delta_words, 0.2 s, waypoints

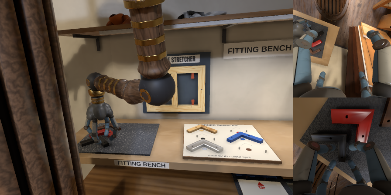R -246 420 882, 0 100 0, 98 0 -18, 66, tips 0 -43 178, 44 0 178, 0 43 178, -43 0 178. L -531 123 904, 0 100 0, -60 0 -80, 195, tips 0 110 179, 110 0 179, 0 -110 179, -110 0 179. Base. Camera 465, -2 25 97, 100 7 0

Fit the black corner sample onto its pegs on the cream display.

R down 14 near 2 tipaway 0 close 13t500507500i493500500m500493500r507500500 L right 0 tipaway 0 B500500500
